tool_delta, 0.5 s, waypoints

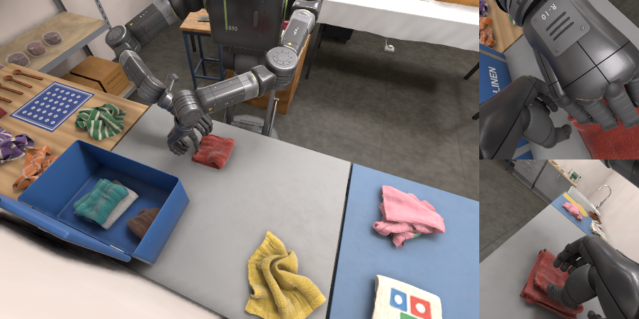R -139 652 568, 30 95 -9, 90 -31 -31, 30, tips 15 24 124, 21 69 125, 4 70 125, -13 70 122, -28 72 109. L -176 651 478, 29 95 -10, 90 -31 -30, 30, tips 15 -24 124, 21 -69 125, 4 -70 125, -12 -70 122, -28 -71 110. Base. Camera 1514, 0 84 54, 100 0 0

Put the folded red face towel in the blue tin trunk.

R499501500500500500501t500500500i500500500m500500500r500500500l500500500 L501502501500500500501t500500500i500500500m500500500r500500500l500500500 B500500500
